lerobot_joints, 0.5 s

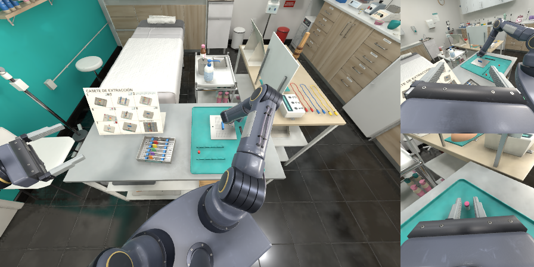R joints 49 61 13 83 46 -56 141, 474 -649 36, 21 -82 -53, -97 -25 -1, 28. L joints 10 8 -15 110 63 85 40, 413 174 436, 25 -96 -16, -94 -20 -27, 110. Torso joints 585. Base. Head -32 55. Camera 34 -39 788, 49 -30 -82, -52 -85 0
{"right_j1.pos": 48.6, "right_j2.pos": 60.5, "right_j3.pos": 13.0, "right_j4.pos": 83.3, "right_j5.pos": 45.9, "right_j6.pos": -56.0, "right_j7.pos": 140.6, "right_grip.pos": 25, "left_j1.pos": 10.0, "left_j2.pos": 7.9, "left_j3.pos": -14.8, "left_j4.pos": 109.8, "left_j5.pos": 63.0, "left_j6.pos": 84.8, "left_j7.pos": 40.0, "left_grip.pos": 100, "t1.pos": 585.1, "forward.pos": 0.0, "left.pos": 0.0, "turn_left.pos": 0.0, "pan.pos": -31.6, "tilt.pos": 55.2}

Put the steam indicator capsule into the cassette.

{"right_j1.pos": 48.5, "right_j2.pos": 60.6, "right_j3.pos": 13.0, "right_j4.pos": 83.3, "right_j5.pos": 46.1, "right_j6.pos": -56.1, "right_j7.pos": 140.5, "right_grip.pos": 0, "left_j1.pos": 10.0, "left_j2.pos": 7.9, "left_j3.pos": -14.8, "left_j4.pos": 109.7, "left_j5.pos": 63.0, "left_j6.pos": 84.8, "left_j7.pos": 40.0, "left_grip.pos": 100, "t1.pos": 585.1, "forward.pos": 0.0, "left.pos": -0.1, "turn_left.pos": 0.0, "pan.pos": -31.6, "tilt.pos": 55.2}
